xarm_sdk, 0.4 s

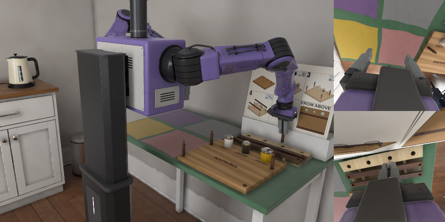R 643 -295 103, 21 1 -98, 2 -100 0, 13. L 419 171 212, 0 0 -100, 1 -100 0, 94. Base. Camera -561 -871 567, 62 72 -29, 76 -65 1
right.set_servo_cartesian([642.9, -294.9, 102.9, -179.8, -12.1, 1.3])
right.set_gripper_position(113)
left.set_servo_cartesian([418.7, 170.8, 211.7, 180.0, -0.1, 0.4])
left.set_gripper_position(850)
base.move(0.0, 0.0, 0.0)

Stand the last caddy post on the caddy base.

right.set_servo_cartesian([593.4, -293.3, 139.2, -179.8, -11.7, 12.2])
right.set_gripper_position(3)
left.set_servo_cartesian([418.5, 170.8, 211.8, 180.0, -0.1, 0.4])
base.move(0.2, 0.0, 0.0)
